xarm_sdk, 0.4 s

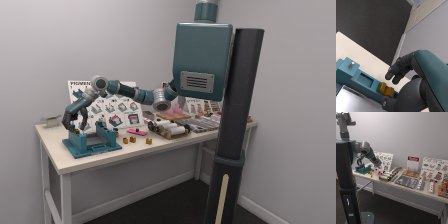R 552 40 895, 2 -3 -100, 54 84 -2, 29, tips 15 25 124, 24 68 125, 6 69 125, -10 40 66, -21 39 59. Base. Camera -88 722 1213, 30 -92 -24, -94 -33 9
arm.set_servo_cartesian([552.0, 40.2, 895.1, -179.0, 2.1, 147.1])
arm.set_gripper_position(254)
arm.move_thumb(14.8, 24.8, 124.2)
arm.move_index(24.1, 68.1, 125.1)
arm.move_middle(6.0, 68.8, 125.2)
arm.move_ring(-10.1, 39.9, 65.9)
arm.move_little(-21.3, 39.4, 58.7)
base.move(0.0, 0.0, 0.0)

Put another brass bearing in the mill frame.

arm.set_servo_cartesian([536.7, 23.1, 921.1, -179.4, 1.7, 155.8])
arm.set_gripper_position(340)
arm.move_thumb(14.8, 19.8, 124.2)
arm.move_index(24.1, 73.2, 125.0)
arm.move_middle(6.0, 73.8, 125.2)
arm.move_ring(-10.1, 39.8, 65.7)
arm.move_little(-21.4, 38.7, 59.3)
base.move(0.0, -0.1, 0.0)
